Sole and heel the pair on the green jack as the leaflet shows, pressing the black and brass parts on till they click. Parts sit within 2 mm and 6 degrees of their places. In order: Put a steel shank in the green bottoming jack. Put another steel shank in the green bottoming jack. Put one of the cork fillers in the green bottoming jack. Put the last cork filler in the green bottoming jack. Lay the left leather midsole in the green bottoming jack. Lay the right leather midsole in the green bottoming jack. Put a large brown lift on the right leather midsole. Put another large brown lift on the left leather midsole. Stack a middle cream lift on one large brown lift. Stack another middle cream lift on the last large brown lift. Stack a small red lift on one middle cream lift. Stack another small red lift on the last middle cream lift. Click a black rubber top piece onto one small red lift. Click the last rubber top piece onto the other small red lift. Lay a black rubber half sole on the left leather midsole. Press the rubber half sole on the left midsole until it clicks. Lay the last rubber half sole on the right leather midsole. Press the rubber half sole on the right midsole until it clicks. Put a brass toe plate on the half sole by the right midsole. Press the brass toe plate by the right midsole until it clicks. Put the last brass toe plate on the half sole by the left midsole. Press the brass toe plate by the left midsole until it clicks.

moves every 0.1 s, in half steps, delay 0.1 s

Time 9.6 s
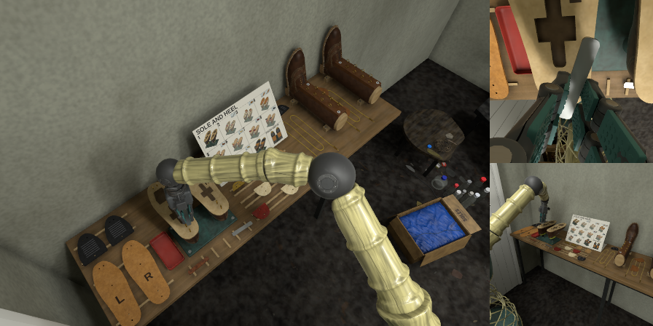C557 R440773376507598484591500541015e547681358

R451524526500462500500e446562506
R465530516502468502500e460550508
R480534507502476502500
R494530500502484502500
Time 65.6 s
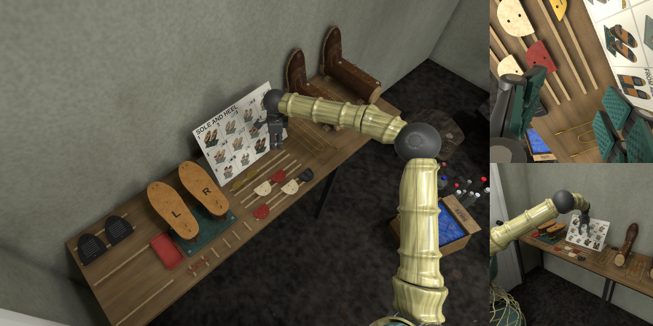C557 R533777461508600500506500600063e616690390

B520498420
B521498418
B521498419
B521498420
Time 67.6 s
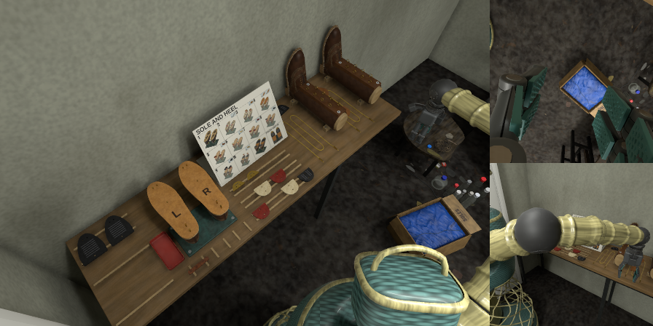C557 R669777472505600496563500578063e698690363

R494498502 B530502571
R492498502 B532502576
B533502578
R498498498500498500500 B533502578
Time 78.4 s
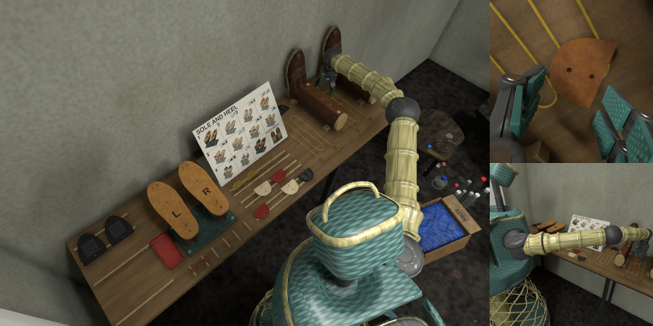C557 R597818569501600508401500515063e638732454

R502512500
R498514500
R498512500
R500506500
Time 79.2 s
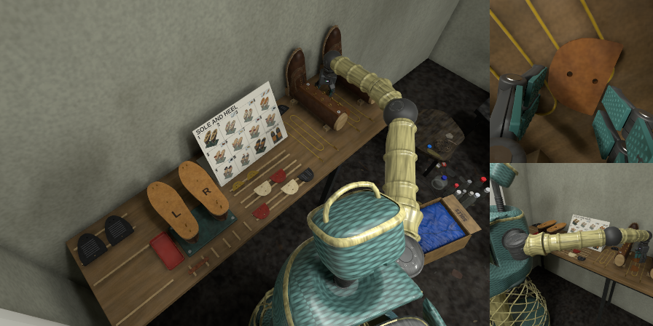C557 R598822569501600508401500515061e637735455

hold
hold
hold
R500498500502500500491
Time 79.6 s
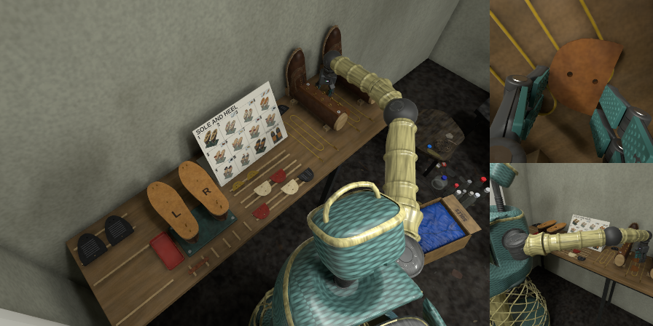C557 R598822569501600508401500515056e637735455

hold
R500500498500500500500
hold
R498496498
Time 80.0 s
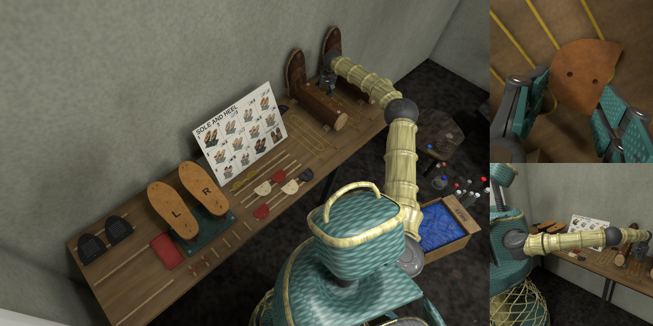C557 R598822569501600508401500515056e637734455

R498484498
R500466496500502500500
R497440488500504500500e516470493
R497416482500506500500e523456487
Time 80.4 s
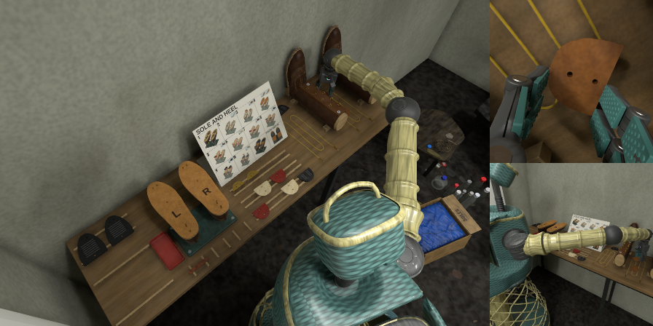C557 R598817569501600508401500516056e638732455

R497398476500508500500e525444483
R495392470500508500500e527438479
R495392466498508500500e525438477
R492396460498508500500e527442475
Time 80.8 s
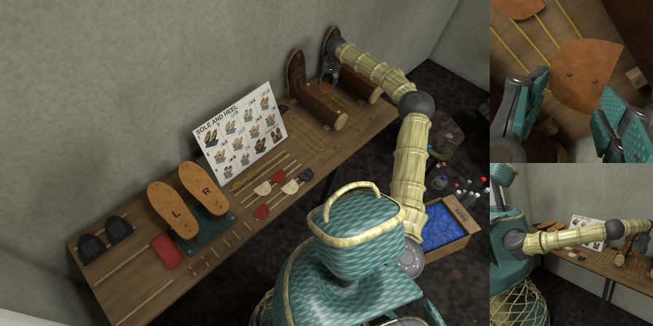C557 R597793562502600509402500522056e645717449

R478410445498508500500
R463428429498508500500
R449454418498508498500
R436474413498510500500e523462475
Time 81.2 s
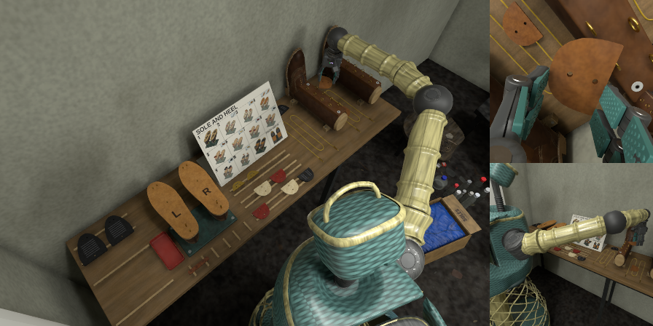C557 R590777549502600509404500528056e652705443

R432488409498510500500e519470479
R432496409498508500500e511472484
R430500409498508500500e505474486
R428500409498510500500e499474488
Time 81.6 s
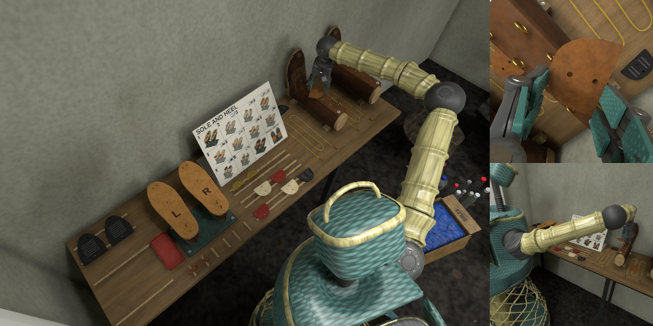C557 R576776529503600509406500534056e655699439

R428502409498510500500e495474488
R430500409498508502500e490474490
R430500409498508502500e488476493
R430496409498508500500e482472493
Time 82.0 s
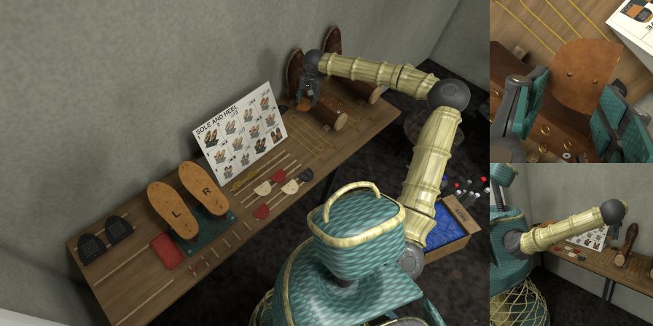C557 R561776510503600509409500541056e654693436

R430496409498508500500e476472495
R430494409498510500500e472470493
R432494409498510500500e468470493
R432494409498508500500e464470496
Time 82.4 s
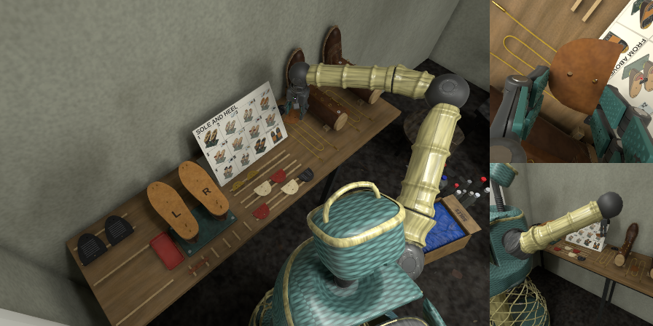C557 R547774491504600508412500547056e648686435

R432492409498508500500e462468496
R432492409498510500500e458468494
R432492409500510502500e454468492
R432492411500510502500e452468492
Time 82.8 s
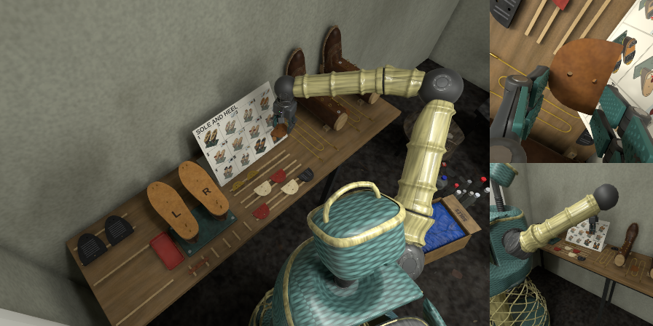C557 R532773471505600508415500553056e639679433

R432492411498508500500e446468492
R432494409498508500500e442470490
R432496409498510500500e439470489
R434494409498510500500e435470489
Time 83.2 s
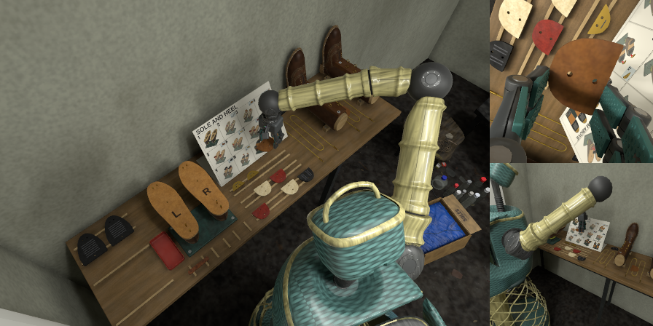C557 R520772455505600508419500558056e629673431

R434494409498508500500e433470487
R434498411500508502500e431472483
R432498409500510502500e427474481
R434496409498510500500
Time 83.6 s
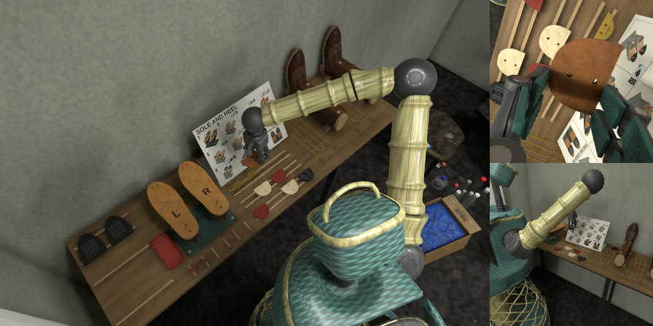C557 R504771433506600508423499564056e610665427

R434496409498510500500
R434498411498510502500e423478473
R434496409498510502500e423482473
R434496409498510500500e423482469
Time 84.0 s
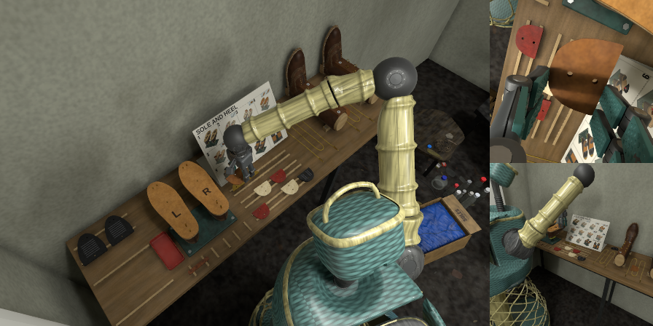C557 R491770416506600507428500569056e597661422

R436494411500508500500e422484465
R440498416500508500500
R453514436498508502500
R470530457498506502500
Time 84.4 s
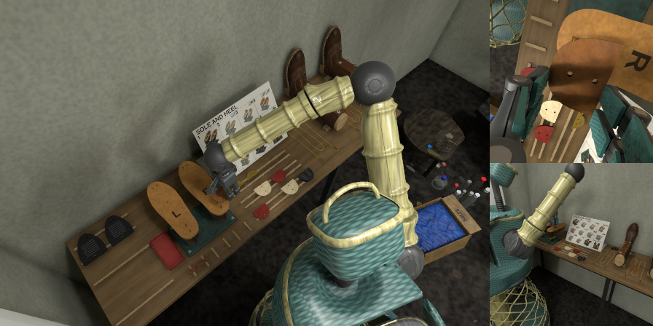C557 R477771396507600506433500574056e577656413

R487534481
R496526496500502500500
R500514500
hold
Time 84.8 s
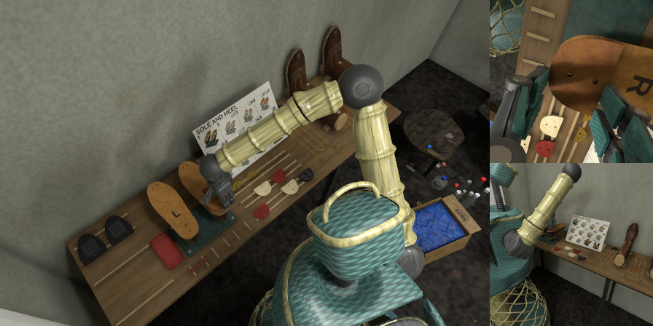C557 R475776393507600506435500576056e572658412

hold
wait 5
R500504502
R500508504
R500512502
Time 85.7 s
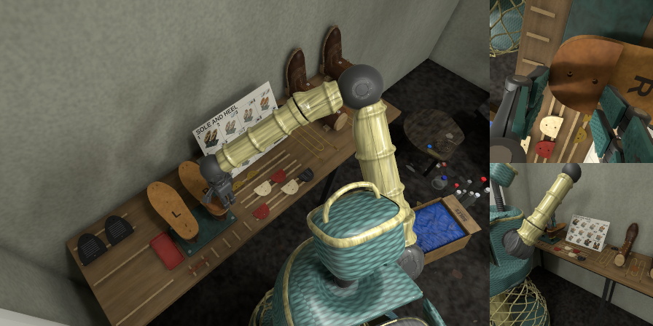C557 R475777394507600506435500576056e572658412

R500512500
R500516498
R500518498e492510508
R500520500
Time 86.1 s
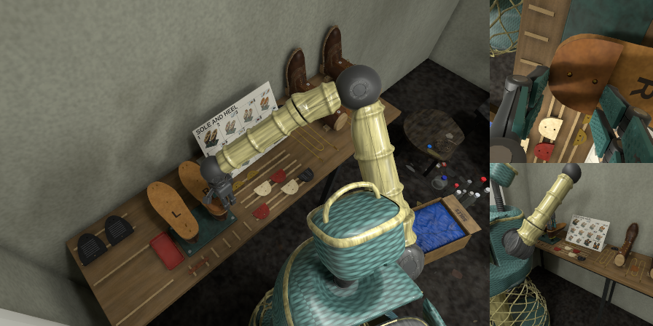C557 R475780394507600506435500576056e570659413

R500518500
R500514500
R500508500
hold
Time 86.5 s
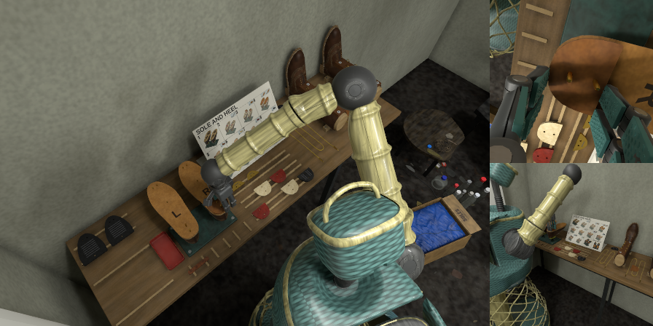C557 R475783394507600506435500576056e569660414

hold
R500502500500502500510
R500500500500502500507
R500498500500500500500
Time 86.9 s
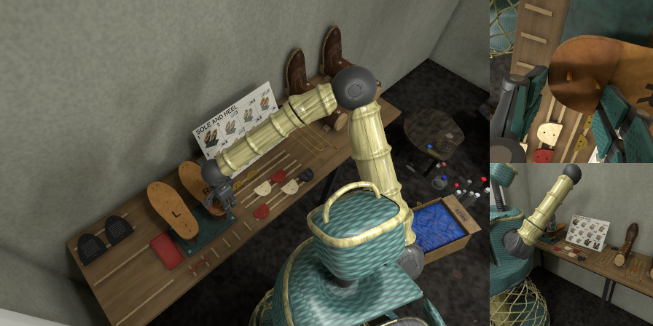C557 R475784394507600506435500576064e569660414

R500494500
R500484498
R502470500500500500522
R521460515
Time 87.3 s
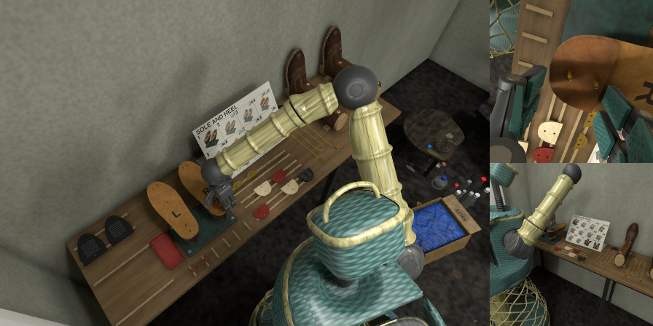C557 R475780394506600506435499576066e571659413

R543458534e567490515
R564472555
R575490571498500502500
R577498577e595510532
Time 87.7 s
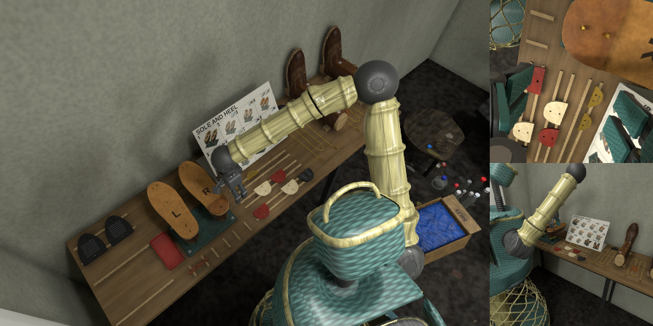C557 R488774405505600505435499576085e588657417

R577498581e593514530
R575496581e591516524
R573496581500502500500e589518520
R575496581e589518516
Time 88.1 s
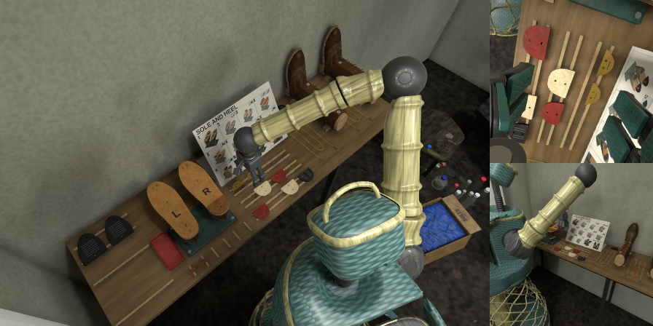C557 R502774420505600505435499576085e603660422

R575496581e587520512
R575496579500500500500e587522510
R577496579e584524508
R577498579e580524505
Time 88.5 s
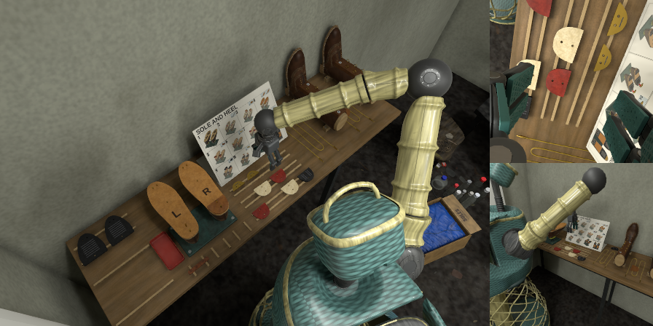C557 R521773439504600504435500576085e628666426

R577500579500500500500e578526503
R575500579e574528501
R575500579e570530501
R577502579500502500500e568532499
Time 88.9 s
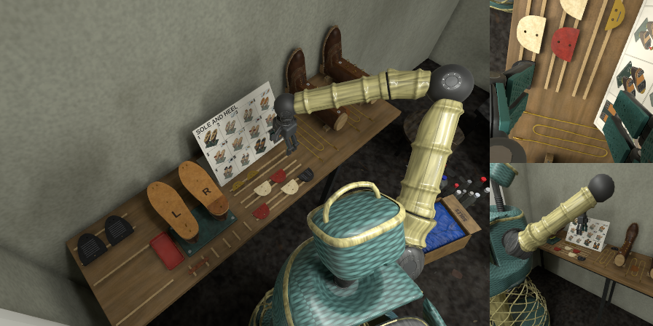C557 R538773456503600503435500576085e645673427

R577504579e564530497
R577506579e558532498
R575504577e554532498
R575504577500500500500
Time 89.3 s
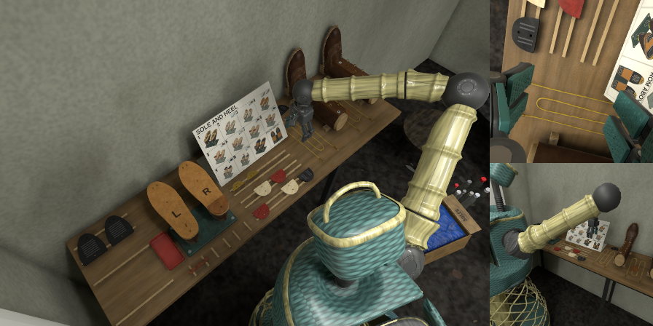C557 R553774471503600502436500577085e655679426

R575504577
R577504579e542530496
R577502579500500500500e540532498
R577502577e536530498
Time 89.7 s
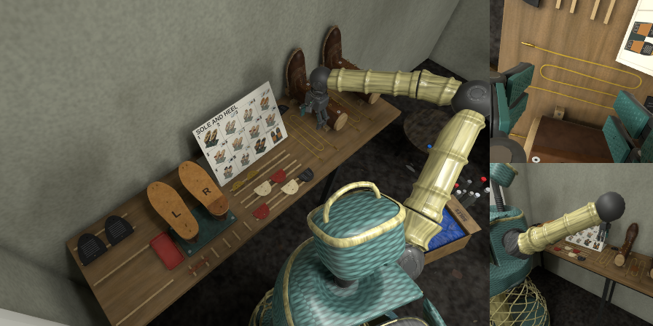C557 R572775490502600501436500577085e668687426

R577500577500502500500e530526497
R577498577e524526499
R575496577e520524501
R575498577502500500500
